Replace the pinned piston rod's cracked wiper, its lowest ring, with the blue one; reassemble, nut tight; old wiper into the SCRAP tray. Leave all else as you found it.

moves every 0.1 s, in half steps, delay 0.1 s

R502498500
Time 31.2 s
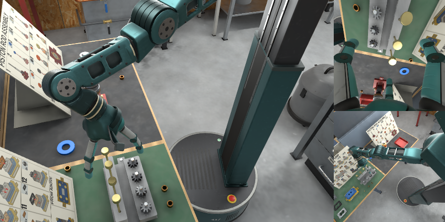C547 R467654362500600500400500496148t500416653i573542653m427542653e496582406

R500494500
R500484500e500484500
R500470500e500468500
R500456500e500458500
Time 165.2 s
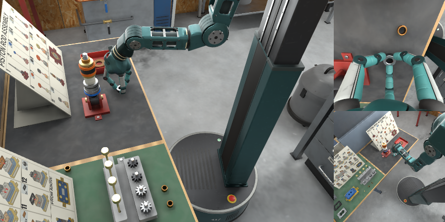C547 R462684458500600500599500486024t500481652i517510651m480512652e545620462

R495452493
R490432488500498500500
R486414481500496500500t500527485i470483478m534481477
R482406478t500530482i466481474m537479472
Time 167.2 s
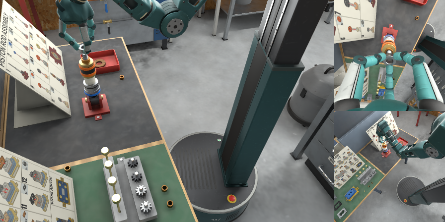C547 R441622435500600500600500503024t500482651i517510651m480511652e509605449

Ri463480470m540478467
Ri463480470m540478467
Ri463480470m540478467
Ri463480470m540478467
R498500502i463480470m540478467
Ri463480470m540478467
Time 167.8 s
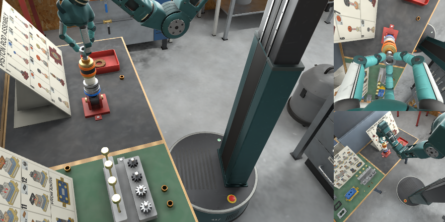C547 R441623435500600500600500503024t500482651i517510651m480511652e509605450

Ri463480470m540479467
Ri463480470m540479467
Ri463480470m540479467
Ri463480471m540479468
R500502500i463480471m540479468
R500508502i463480471m541479468
R500512502i463480470m541479467
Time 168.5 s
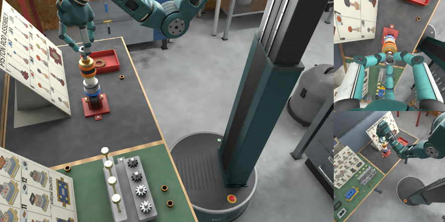C547 R441623435500600500600500503024t500482651i517510651m480511652e509605450

R500516502i463480470m541479467
R500516500i463480470m541479467
R502514500i463480471m541479468
R502510500i463480471m541479468
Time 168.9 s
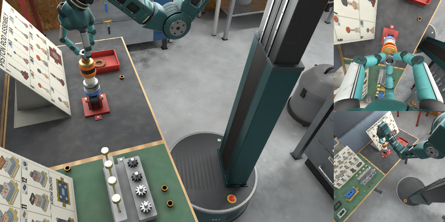C547 R441626435500600500600500503024t500482651i517510651m480511652e510606450

Ri463480470m541479467
R502502500500522500500i463480471m541479468
R502504500500562498500i463480471m541479468
R500504500500590498500i463480471m541479467
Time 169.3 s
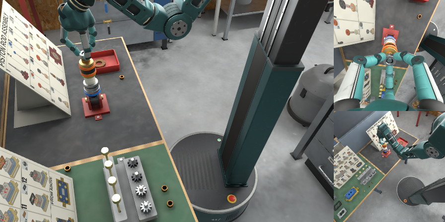C547 R441627435500600500600500491024t500482651i517510651m480511652e511606450

R500502500500602500500i463480471m541479467
R500502500502604500500i463480471m541479467
R498502500502604498500i463480471m541479467
R498502500502580498500i463480471m541479467
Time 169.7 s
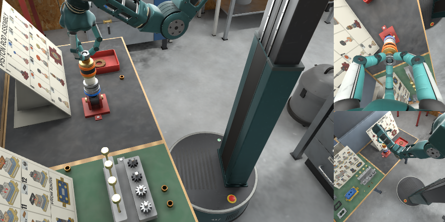C547 R441627435500600500562500421024t500482651i517510651m480511651e506601443

R496502499502540500500i463480471m541479467
R496502499500512500500i463480471m541480468
Ri463480471m541480468
Ri463480471m541480468
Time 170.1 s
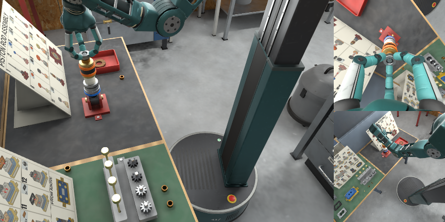C547 R441627435500600500546500411024t500482651i517510651m480511651e504599442

Rt500497498i497499496m507497495
Rt500474504i517510504m481511504
Rt500469505i521512505m479512505
Rt500469503i521512504m479512504
Rt500469498i522513501m478513500
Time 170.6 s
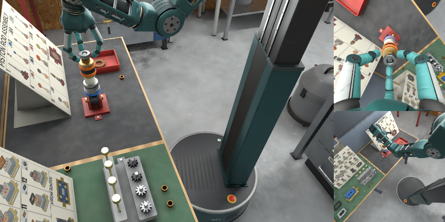C547 R441627435500600500546500411058t500460655i530517655m468519655e504599442

Rt500478498i522513499m478513498
Rt500487500i522513498m480512498
Rt500493500i516509497m486508498
Rt500493500i512507498m490506499
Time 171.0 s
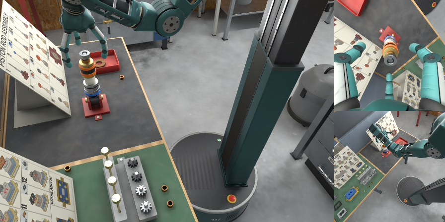C547 R441627435500600500547500411123t500429654i559534655m440535654e504599442

Rt500492500i509505499m492505499
Rt500492499i507504499m493504499
Rt500492498i505503499m495503499
Rt500495498
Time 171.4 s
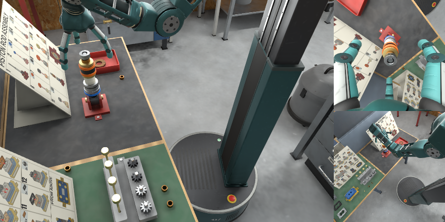C547 R441627435500600500547500411145t500420654i570541653m430541653e504599442

R502500500500498500500t500498499
R505500497500492500500
R509502494500484500500
R516502491500476500500
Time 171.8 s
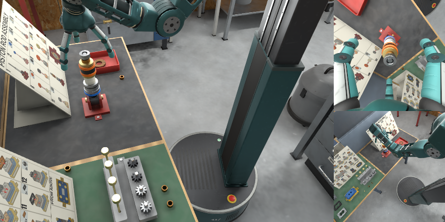C547 R441627435500600500549500413148t500416652i573542653m427542652e504599442

R519502490500470500500
R521500490500466500500
R521500488500464500500
R521502488500466500500
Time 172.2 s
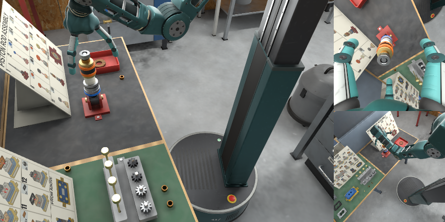C547 R445628433500600500566500425148t500416652i573542653m427542652e509603442

R521502488500466500500
R521502488500466500500
R521502490500466500500
R519502490500466500500
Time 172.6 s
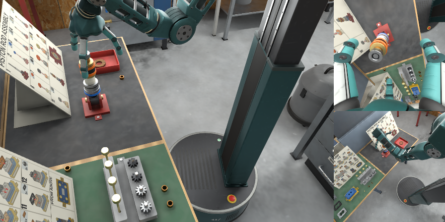C547 R450628430500600500584500446148t500416652i573542653m427542652e515607444

R516502491500472500500
R512500492498480500500
R517502496498488500500
R529502500
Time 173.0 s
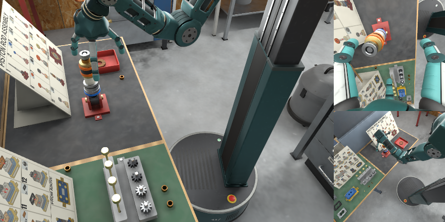C547 R453628428500600500592500462148t500416652i573542653m427542652e517609444

R533500509
R527500518
R526498522t500505502
R527498518t500507503
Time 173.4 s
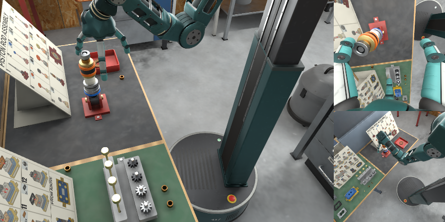C547 R458629430500600500593500464148t500410650i573542653m427542652e522612447

R527498510t500508503
R525500499t500508503
R519502490
R512502480t500503501
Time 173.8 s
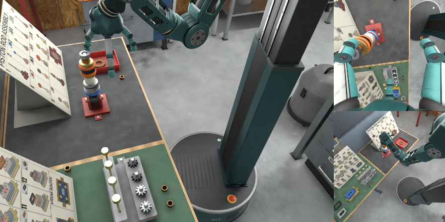C547 R463628432500600500593500464148t500417653i573542653m427542652e525613448

R505500475
R498500469t500501501
R489500463t500499500
R480502461t500496499
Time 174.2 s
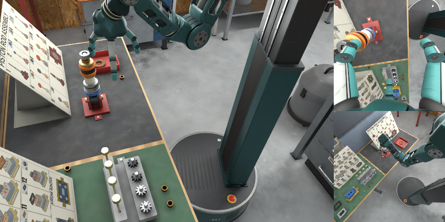C547 R465628428500600500592500462147t500423655i573542653m427542652e525613445

R474502468t500493498
R470500479t500491497
R471498494t500489496
R474498507t500489496
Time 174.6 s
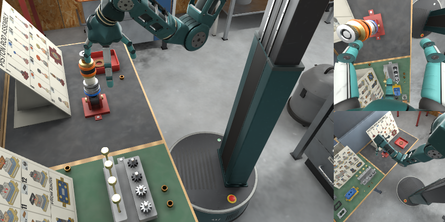C547 R462628422500600500593500463148t500422655i573542653m427542652e523611443

R481500514t500492497
R485500521
R492500529t500494497
R499500535t500497498
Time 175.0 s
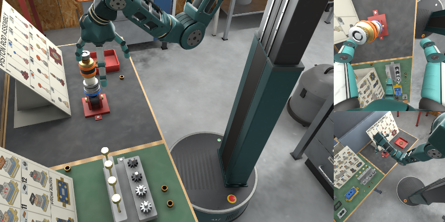C547 R457628423500600499594500465148t500413652i573542653m427542652e520610443

R508498539
R517498536t500503501
R520500529t500506503
R523500519t500507503
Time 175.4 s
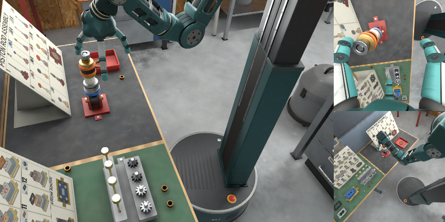C547 R459628431500600499593500464148t500409649i573542653m427542652e522612447

R523500507t500507503
R521500498t500506502
R517502489t500505502
R512500482
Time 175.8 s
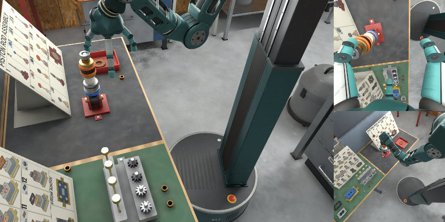C547 R463628432500600500593500464148t500415652i573542653m427542652e525613448

R507500475
R499500467
R490500461
R480500457t500498500
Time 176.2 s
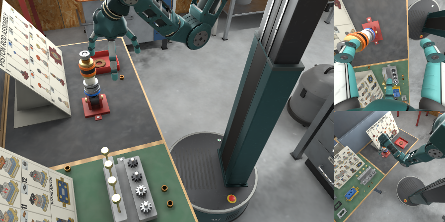C547 R465628428500600500592500461148t500421654i573542653m427542652e525613445

R471502465t500494498
R468502479t500492498
R469500493t500490497
R474498507t500489496
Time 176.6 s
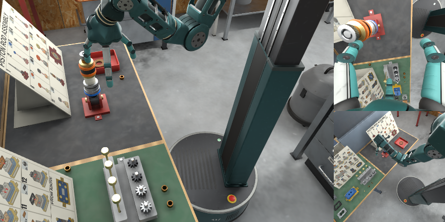C547 R461629421500600500593500463148t500421655i573542653m427542652e522611442

R481498514t500491496
R485498521t500492496
R492498529t500493497
R501500535t500496498
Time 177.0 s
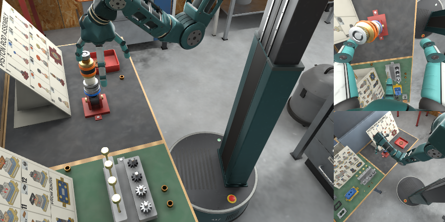C547 R457628423500600499594499465148t500414652i573542653m427542652e520610443

R508500539t500499500
R515498536t500503501
R520498529t500506503
R523500519t500507503
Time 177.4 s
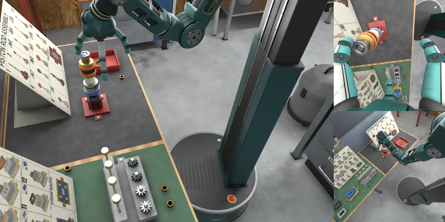C547 R458628430500600499593500464148t500408649i573542653m427542652e521611446

R521502507t500506503
R519502498t500505502
R517500489t500504501
R514498483
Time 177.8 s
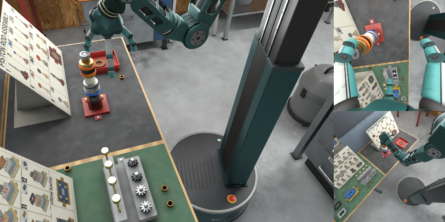C547 R463628432500600500593500463148t500414652i573542653m427542652e525613448

R507500475
R499500467
R490500459t500501501
R481500455
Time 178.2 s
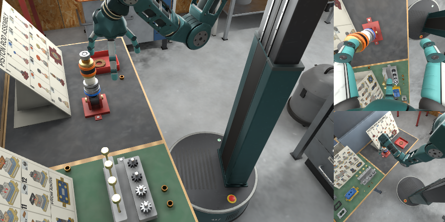C547 R465628430500600500592500461148t500418653i573542653m427542652e525613446

R472504459t500495499
R467504474t500492498
R467500491t500490497
R474498507t500491496
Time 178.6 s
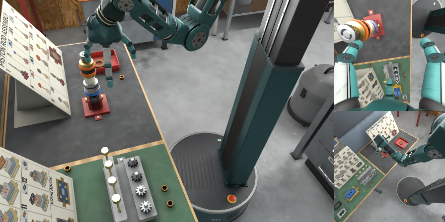C547 R462629421500600500593500463148t500422655i573542653m427542652e523611442

R482498517t500493497
R489498522
R494500527t500496498
R501500533t500498499
